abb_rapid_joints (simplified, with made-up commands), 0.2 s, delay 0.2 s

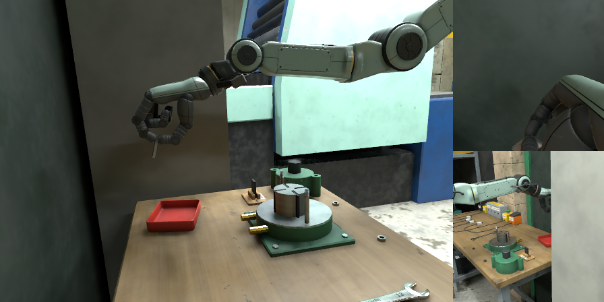R joints 2 49 47 3 -37 -4, 954 -3 998, 38 0 -93, 93 0 38, 0, tips 22 45 128, 25 65 130, 8 55 76, -14 51 67. Torso joints 692. Camera 896 643 1110, -14 -97 -21, -99 15 -5
MoveAbsJ [2.0,48.8,46.9,3.2,-36.6,-3.6], v10, fine, tool0;
g_MoveTo 0.0;
Set_thumb [22.1,45.5,127.8];
Set_index [24.9,65.0,130.3];
Set_middle [8.4,54.5,75.9];
Set_ring [-13.7,51.2,67.2];
Set_torso [691.7];

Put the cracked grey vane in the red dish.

MoveAbsJ [2.0,48.6,47.0,3.2,-36.5,-3.7], v200, fine, tool0;
Set_thumb [23.2,50.5,125.1];
Set_index [25.8,59.4,127.2];
Set_middle [8.4,53.7,76.4];
Set_ring [-13.6,51.3,67.1];
Set_torso [651.8];
